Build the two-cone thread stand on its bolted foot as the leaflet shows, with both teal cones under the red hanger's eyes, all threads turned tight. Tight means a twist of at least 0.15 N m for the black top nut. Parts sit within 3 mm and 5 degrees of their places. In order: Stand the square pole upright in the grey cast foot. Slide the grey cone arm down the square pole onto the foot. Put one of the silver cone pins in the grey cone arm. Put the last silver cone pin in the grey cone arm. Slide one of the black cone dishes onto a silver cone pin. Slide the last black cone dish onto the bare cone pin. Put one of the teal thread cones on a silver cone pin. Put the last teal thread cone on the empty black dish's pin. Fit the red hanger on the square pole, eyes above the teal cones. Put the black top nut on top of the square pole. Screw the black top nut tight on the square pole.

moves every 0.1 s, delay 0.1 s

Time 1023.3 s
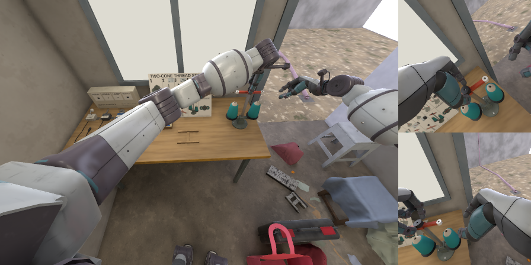C551 R612619414438574524536500593020t521530653i523586654m508554593e652580262 L569616423500600501488501401017t521468653i524416655m509445590e465584344

hold
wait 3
Lt500498500i500503500
Lt500495500i501506500
Li501506500
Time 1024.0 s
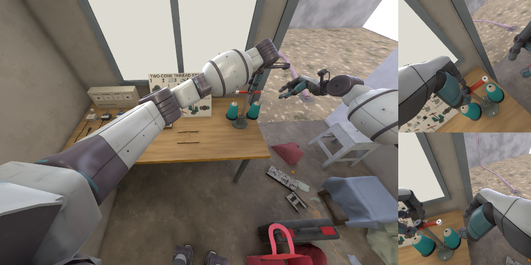C551 R612619414438574524536500593020t521530653i523586654m508554593e652580262 L569616423500600501488501401015t521467653i523417655m509446592e465584344

Lt500496500i501506500
Lt500499499i500503499
Lt501495498i501506498m500500498
Lt501491497i501509497m500501496
hold
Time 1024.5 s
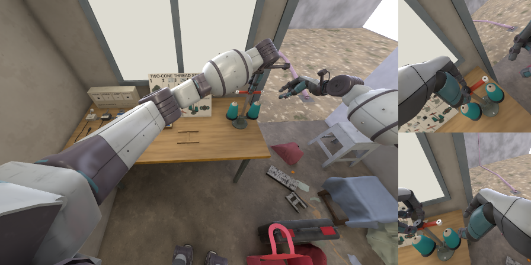C551 R612619414438574524536500593020t521530653i523586654m508554593e652580262 L569616423500600501488501401012t522466653i523421655m509446592e465584344

Lm500500496
Lm500500496
Lm500500496
Lm500500496
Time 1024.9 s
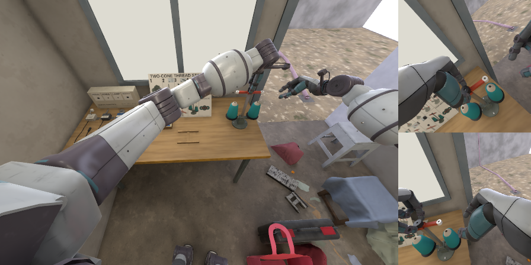C551 R612619414438574524536500593020t521530653i523586654m508554593e652580262 L569616423500600501488501401011t522465652i523421655m509446587e465584344

hold
Lm500500496
hold
hold
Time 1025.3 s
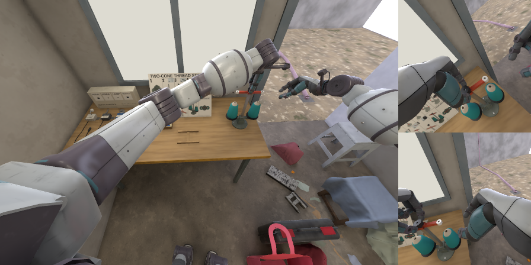C551 R612619414438574524536500593020t521530653i523586654m508554593e652580262 L569616423500600501488501401011t522465652i523421655m509446582e465584344

Lm500498498
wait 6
Lt501493498i501507498m500500501
Lt500502500i500498500m500500502
Lt500505500i500495500m500500503
Lm500500504
